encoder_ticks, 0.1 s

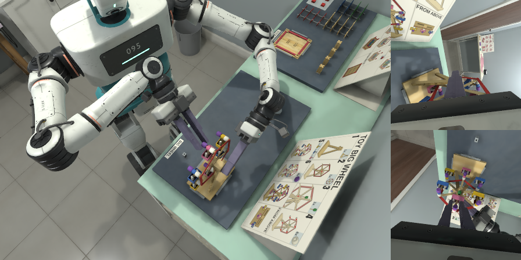R joints 101 18 -87 122 -123 95 -98, 476 2 271, 72 9 -69, -28 95 -17, 21. L joints 63 40 -63 87 -71 50 43, 571 27 186, 22 -84 -50, 12 -48 87, 0. Torso joints 362. Base. Camera 744 -178 972, -39 24 -89, 60 80 -5
3202,2249,1057,3431,646,3130,930,21,2770,2501,1328,3039,1239,2614,2536,0,362,0,0,2048

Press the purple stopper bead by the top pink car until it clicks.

3205,2251,1061,3451,653,3142,944,21,2770,2500,1328,3039,1239,2614,2536,0,362,0,0,2048
